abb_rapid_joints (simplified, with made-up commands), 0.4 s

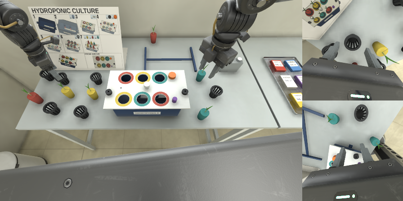R joints 118 39 -118 122 -70 14 54, 452 -274 1034, -1 0 -100, -90 -44 1, 43. L joints 101 35 -125 68 -67 18 -117, 615 404 935, 0 1 -100, -88 -47 0, 75. Torso joints 767. Base. Camera 116 -8 1445, 49 -6 -87, -12 -99 0
T_ROB_R: MoveAbsJ [118.5,39.2,-118.4,122.1,-70.3,13.8,53.8], v10, fine, tool0;
T_ROB_R: g_MoveTo 43.4;
T_ROB_L: MoveAbsJ [100.8,34.7,-124.6,68.2,-66.7,18.3,-117.1], v10, fine, tool0;
T_ROB_L: g_MoveTo 75.2;
Set_torso [766.5];
Set_base [0.0,0.0,0.0];

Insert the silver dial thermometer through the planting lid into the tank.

T_ROB_R: MoveAbsJ [117.9,45.8,-124.9,107.0,-71.3,14.2,31.6], v300, fine, tool0;
T_ROB_L: MoveAbsJ [100.9,34.7,-124.6,68.3,-66.8,18.4,-117.1], v10, fine, tool0;
Set_torso [765.6];
